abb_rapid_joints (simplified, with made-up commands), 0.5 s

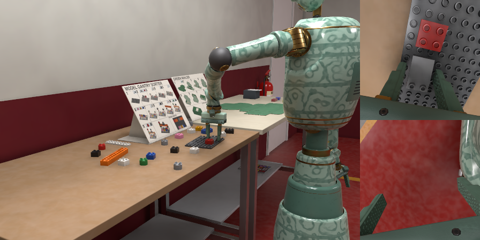R joints 7 21 -107 38 -151 28 -96, -33 -310 538, -26 -14 -96, 30 93 -21, 110. L joints 76 59 -113 106 87 -67 1, 370 318 883, 0 0 -100, 96 29 0, 42. Torso joints 441. Base. Camera -641 1717 1301, 65 -74 -19, -75 -66 -1
T_ROB_R: MoveAbsJ [6.6,21.4,-107.2,38.0,-151.4,28.0,-95.6], v10, fine, tool0;
T_ROB_R: g_MoveTo 110.0;
T_ROB_L: MoveAbsJ [76.1,58.7,-113.2,105.5,86.7,-67.3,0.7], v10, fine, tool0;
T_ROB_L: g_MoveTo 41.9;
Set_torso [441.3];
Set_base [0.0,0.0,0.0];

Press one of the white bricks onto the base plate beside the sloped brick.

T_ROB_R: MoveAbsJ [6.6,21.3,-107.3,37.8,-151.2,27.9,-95.8], v10, fine, tool0;
T_ROB_L: MoveAbsJ [81.5,56.7,-113.7,109.0,91.4,-72.2,13.8], v100, fine, tool0;
T_ROB_L: g_MoveTo 45.9;
Set_base [0.0,-0.2,0.0];
